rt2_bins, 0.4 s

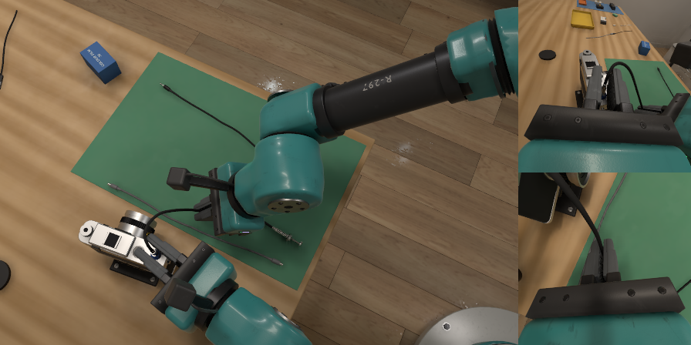R 849 -67 46, 57 19 -80, 43 -90 10, 3. L 880 29 134, 94 -33 -8, -33 -94 0, 12. Camera 710 102 712, 12 -36 -93, -95 -32 0

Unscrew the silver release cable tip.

0 128 128 128 128 128 128 255 128 128 128 128 127 115 213
